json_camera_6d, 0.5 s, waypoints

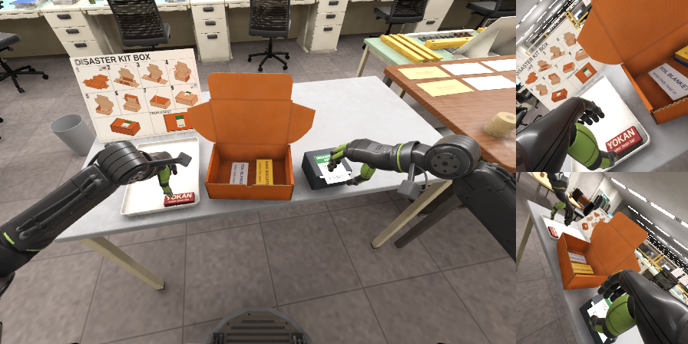R 217 5 560, -19 48 86, -70 -67 22, 40, tips 16 19 124, 21 74 125, 4 74 125, -12 74 122, -28 77 109. L -249 28 617, 0 64 77, 16 76 -63, 62, tips 15 -8 124, 21 -86 126, 4 -85 126, -13 -86 122, -27 -88 109. Base. Head 0 50. Camera 1363, 0 -64 -77
{"right": {"position": [0.217, 0.005, 0.560], "rotation": [-0.685, 0.562, -0.464, -0.705, -0.673, 0.225], "gripper": 0.040, "thumb": [0.016, 0.019, 0.124], "index": [0.021, 0.074, 0.125], "middle": [0.004, 0.074, 0.125], "ring": [-0.012, 0.074, 0.122], "little": [-0.028, 0.077, 0.109]}, "left": {"position": [-0.249, 0.028, 0.617], "rotation": [0.987, -0.123, 0.099, 0.158, 0.758, -0.633], "gripper": 0.062, "thumb": [0.015, -0.008, 0.124], "index": [0.021, -0.086, 0.126], "middle": [0.004, -0.085, 0.126], "ring": [-0.013, -0.086, 0.122], "little": [-0.027, -0.088, 0.109]}, "base": [0.000, 0.000, 0.000], "head": [0.000, 0.874]}

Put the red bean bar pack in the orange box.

{"right": {"position": [0.217, 0.005, 0.560], "rotation": [-0.684, 0.564, -0.463, -0.706, -0.672, 0.224], "gripper": 0.040, "thumb": [0.016, 0.019, 0.124], "index": [0.022, 0.074, 0.125], "middle": [0.004, 0.074, 0.125], "ring": [-0.012, 0.074, 0.121], "little": [-0.028, 0.077, 0.109]}, "left": {"position": [-0.248, 0.033, 0.619], "rotation": [0.974, 0.173, -0.147, -0.227, 0.750, -0.621], "gripper": 0.096, "thumb": [0.015, 0.009, 0.124], "index": [0.021, -0.103, 0.126], "middle": [0.004, -0.103, 0.126], "ring": [-0.013, -0.103, 0.122], "little": [-0.028, -0.102, 0.104]}, "base": [0.000, 0.000, 0.000], "head": [0.002, 0.873]}
